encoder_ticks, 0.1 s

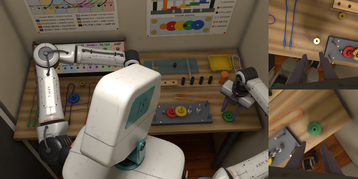R joints 107 53 -110 91 -79 85 -119, 496 -316 97, -1 0 -100, -43 -90 0, 45. L joints 120 27 -115 104 120 -73 105, 409 84 135, -7 -7 -99, 62 -78 1, 36. Torso joints 363. Base. Camera -210 -135 1178, 54 20 -82, 30 -95 -3
3271,2646,801,3081,1151,3014,697,45,3414,2357,742,3233,3410,1220,3240,36,363,0,0,2048

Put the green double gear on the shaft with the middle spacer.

3224,2613,799,2993,1137,2977,645,45,3456,2447,720,3322,3382,1202,3241,36,363,0,0,2048
